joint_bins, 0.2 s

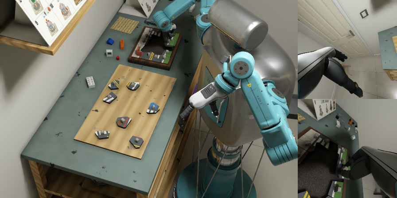R joints 85 124 -113 125 -121 94 -26, 76 -589 88, 0 0 -100, -84 -55 -1, 2, tips 15 35 124, 15 61 125, 7 43 72. L joints 129 59 -61 105 95 -115 46, 387 311 532, 0 0 -100, -100 0 0, 96, tips 15 12 123, 21 -106 124, 4 -106 125. Torso joints 329. Base. Camera 865 1055 1509, -27 -64 -72, -93 37 2

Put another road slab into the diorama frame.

128 124 124 126 126 127 132 0 128 128 128 128 128 128 128 128 128 128 128 128 128 128 128 128 255 128 128 128 128 128 128 128 128 128 128 128 128 128
